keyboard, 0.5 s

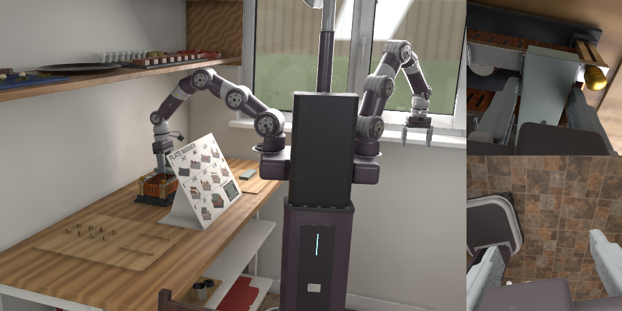R 809 481 2069, 0 100 0, 100 0 -8, 94. L -281 608 2038, 12 99 -5, 38 0 93, 54. Base. Camera 717, 1 26 97, 100 -2 0

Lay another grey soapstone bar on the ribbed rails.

L> r13 w1 z2
